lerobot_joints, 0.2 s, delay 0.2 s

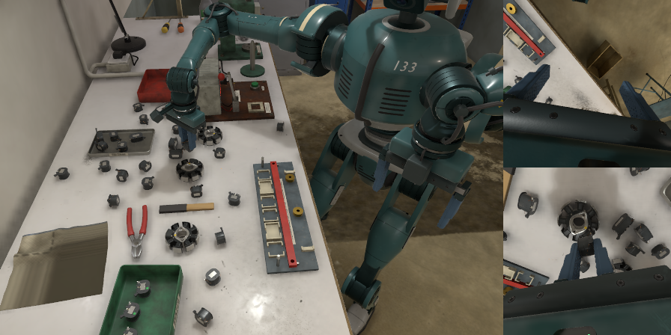R joints 86 80 -96 113 -97 83 26, 383 -396 903, 0 -5 -100, 13 -99 5, 21. L joints -29 130 48 121 125 -82 54, 351 225 1101, 0 0 -100, 0 100 0, 110. Torso joints 389. Base. Camera 847 340 1568, -52 -53 -67, -71 71 -1
{"right_j1.pos": 85.8, "right_j2.pos": 80.1, "right_j3.pos": -95.6, "right_j4.pos": 112.7, "right_j5.pos": -96.9, "right_j6.pos": 82.6, "right_j7.pos": 25.7, "right_grip.pos": 19, "left_j1.pos": -29.0, "left_j2.pos": 129.9, "left_j3.pos": 47.6, "left_j4.pos": 121.3, "left_j5.pos": 124.9, "left_j6.pos": -81.6, "left_j7.pos": 54.4, "left_grip.pos": 100, "t1.pos": 389.3, "forward.pos": 0.0, "left.pos": 0.0, "turn_left.pos": 0.0}

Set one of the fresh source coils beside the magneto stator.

{"right_j1.pos": 84.4, "right_j2.pos": 71.8, "right_j3.pos": -99.9, "right_j4.pos": 124.4, "right_j5.pos": -101.6, "right_j6.pos": 80.5, "right_j7.pos": 48.1, "right_grip.pos": 0, "left_j1.pos": -29.0, "left_j2.pos": 129.9, "left_j3.pos": 47.6, "left_j4.pos": 121.3, "left_j5.pos": 124.9, "left_j6.pos": -81.5, "left_j7.pos": 54.4, "left_grip.pos": 100, "t1.pos": 389.3, "forward.pos": -0.1, "left.pos": 0.0, "turn_left.pos": 0.0}
